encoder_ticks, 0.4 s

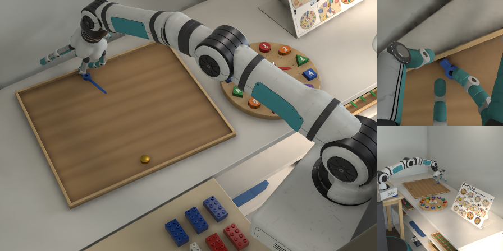R joints -2 73 38 0 47 -165, 901 24 62, 39 1 -92, -90 24 -37, 36, tips 0 -26 146, 113 -37 129, 15 21 147, -16 21 147, -113 -36 129. Torso joints 625. Base. Camera -101 772 1316, 38 -48 -79, -77 -64 2
2031,2876,2477,2052,2578,170,36,0,-26,146,113,-37,129,15,21,147,-16,21,147,-113,-36,129,625,0,0,2048

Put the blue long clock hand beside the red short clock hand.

2013,2904,2466,2043,2547,193,36,0,-25,146,113,-37,129,15,21,147,-16,21,147,-112,-36,130,625,0,0,2048
